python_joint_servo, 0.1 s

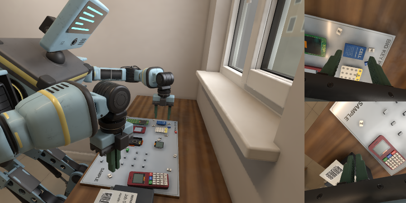R joints 135 59 -90 114 -82 96 -94, 477 -289 114, 0 0 -100, 52 86 0, 6. L joints 119 33 -79 85 85 -97 -40, 594 190 61, 0 0 -100, 100 -2 0, 58. Torso joints 280. Base. Camera 613 -682 460, -8 94 -34, 99 10 4
right.servo_j([2.349, 1.032, -1.571, 1.985, -1.429, 1.670, -1.640])
right.gripper.move(0.006)
left.servo_j([2.086, 0.575, -1.385, 1.477, 1.482, -1.697, -0.706])
left.gripper.move(0.058)
torso.move(0.280)
base.move(0.000, 0.000, 0.000)

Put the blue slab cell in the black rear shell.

right.servo_j([2.350, 1.030, -1.572, 1.985, -1.430, 1.670, -1.637])
right.gripper.move(0.008)
left.servo_j([2.078, 0.576, -1.387, 1.479, 1.476, -1.690, -0.705])
